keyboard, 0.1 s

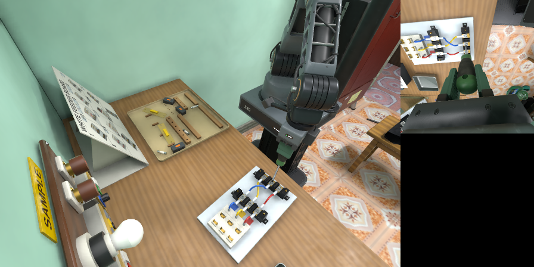R 242 466 398, 0 100 4, 67 -3 74, 31. Base. Camera 1484, 0 72 70, 100 0 0

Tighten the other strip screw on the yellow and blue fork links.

> q13 x9
